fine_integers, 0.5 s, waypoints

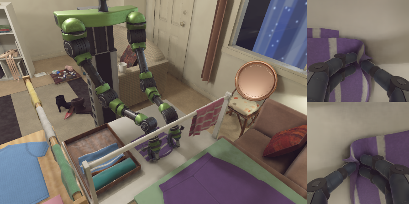R 728 -72 17, -2 0 -100, -100 7 2, 5, tips 0 -12 146, 12 13 146, -12 9 147. L 722 93 17, -2 1 -100, 100 2 -2, 6, tips 0 14 146, 12 -10 147, -12 -10 147. Base. Camera 1307 -562 1004, -63 50 -59, 60 80 5
72750,-7225,1732,21336,-22848,-185,526,0,-1173,14557,1152,1254,14637,-1151,872,14682,72194,9265,1740,-21896,-22233,194,642,0,1358,14553,1152,-988,14672,-1151,-1000,14693,0,0,0

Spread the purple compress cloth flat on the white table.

72708,-7249,1511,21312,-22833,-199,0,0,-347,14535,1152,429,14655,-1151,511,14629,72202,9290,1572,-21885,-22223,207,0,0,571,14543,1151,-276,14625,-1152,-83,14670,3,1,2
